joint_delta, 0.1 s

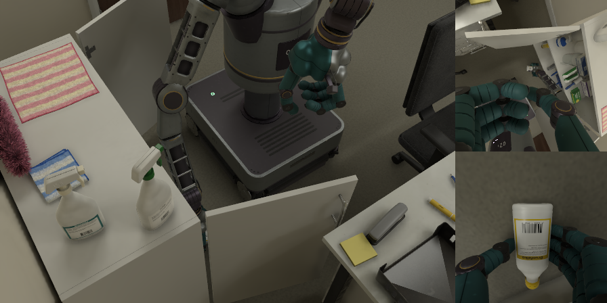R joints 82 115 30 44 78 -23 -152, 278 -555 29, 0 -1 -100, 86 -51 0, 74, tips 0 -49 232, 37 53 235, 0 53 235, -37 53 234. L joints -40 43 3 89 -2 54 109, 543 -326 1027, -8 -27 -96, -41 -87 28, 0, tips 0 0 232, 37 -17 173, 0 -17 173, -37 -17 173. Torso joints 10. Camera 1177 -953 2057, -48 31 -82, 55 84 -1

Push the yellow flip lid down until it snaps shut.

R500492494515486500522484t500519495i500489498m500488498r500490499 Lt500500500i500500500m500500500r500500500
